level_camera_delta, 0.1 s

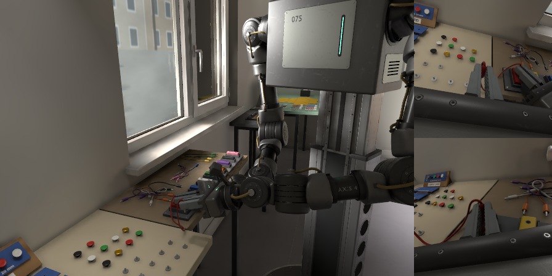R -106 446 848, -99 10 -12, -12 1 99, 8. L -66 378 691, -86 34 38, 40 0 92, 8. Base. Camera 1235, -1 27 96, 100 2 0

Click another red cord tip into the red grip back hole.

R500505500501500496492 L498501499500500500492 B500500500
